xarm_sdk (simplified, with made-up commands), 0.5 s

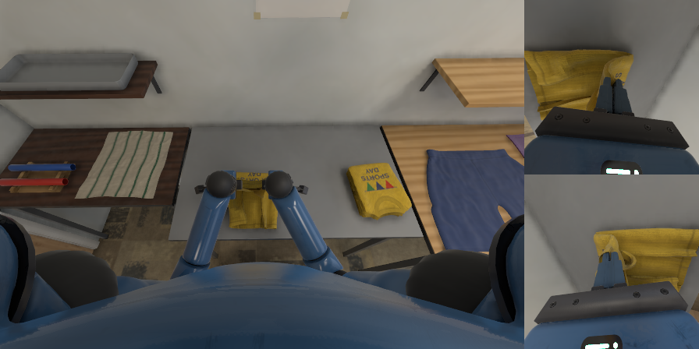R 448 -46 131, 45 0 -89, -89 0 -45, 2. L 448 114 130, 44 0 -90, 90 0 44, 7. Base. Head 0 60. Camera 97 0 821, 50 0 -87, 0 -100 0
right.set_servo_cartesian([448.1, -46.2, 130.7, -153.4, -0.2, -90.1])
right.set_gripper_position(21)
left.set_servo_cartesian([448.4, 113.5, 130.4, 153.6, 0.0, 89.8])
left.set_gripper_position(63)
base.move(0.0, 0.0, 0.0)
head.move(0.0, 60.0)

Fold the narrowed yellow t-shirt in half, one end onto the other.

right.set_servo_cartesian([420.7, -45.1, 103.7, -150.5, -0.2, -90.2])
right.set_gripper_position(16)
left.set_servo_cartesian([421.2, 114.0, 103.9, 150.5, -0.1, 89.9])
left.set_gripper_position(71)
base.move(-0.2, 0.0, 0.0)
